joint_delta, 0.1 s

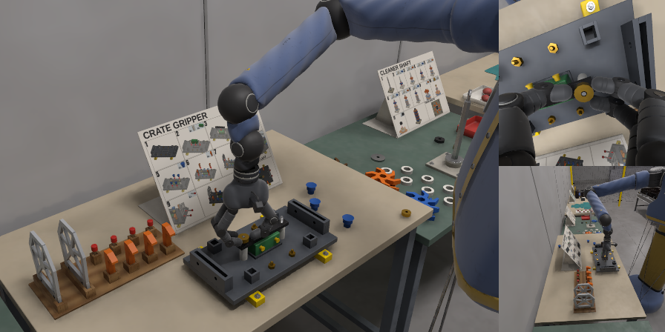R joints 76 42 -101 114 -74 -17 123, 614 -175 92, 0 4 -100, 79 61 2, 25, tips 0 -25 158, 15 22 159, -15 22 160. Torso joints 917. Base. Camera 273 826 919, 27 -82 -50, -95 -32 1

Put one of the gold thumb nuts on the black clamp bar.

R516491480495502511267504t500499500i500502500m500503500 B500500500
